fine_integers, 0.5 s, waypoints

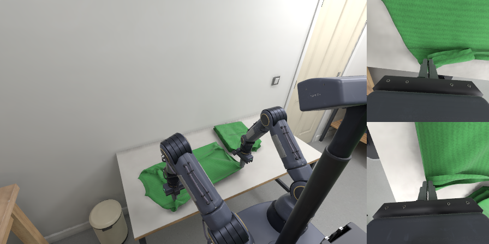R 490 -261 58, 0 0 -100, 100 3 0, 3. L 442 254 73, 0 0 -100, 5 -100 0, 3. Base. Camera -183 475 1016, 76 -34 -55, -41 -91 -1
49015,-26075,5812,-21845,-22550,-18,251,44220,25429,7254,-31395,-731,3,251,0,0,0

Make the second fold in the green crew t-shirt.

49962,-26054,6668,-21853,-22559,-26,0,44208,24433,10380,-31389,-866,-7,0,-15,-1,0
